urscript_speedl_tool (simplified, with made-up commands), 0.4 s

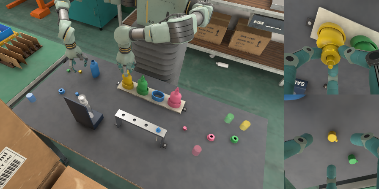R -396 804 862, 0 100 0, -96 0 -26, 68, tips 0 -42 147, 36 21 147, -37 21 147. L -76 727 734, 0 100 0, 90 0 43, 25, tips 0 20 146, 16 -16 147, -17 -7 145. Base. Camera 861, 1 79 62, 100 -1 0

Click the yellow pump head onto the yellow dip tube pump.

right: speedl(in_tool([0.011, -0.004, 0.075, 0.00, 0.00, 0.09]), a=5)
right: rq_move(202)
right: set_thumb([0.000, 0.033, 0.000])
right: set_index([-0.026, -0.015, 0.000])
right: set_middle([0.029, -0.015, 0.000])
left: speedl(in_tool([-0.001, -0.001, -0.006, 0.00, 0.00, 0.01]), a=5)
left: rq_move(192)
left: set_thumb([0.000, 0.023, 0.003])
left: set_index([0.022, -0.022, 0.005])
left: set_middle([-0.023, -0.006, 0.003])
set_base([0.000, 0.000, 0.000])
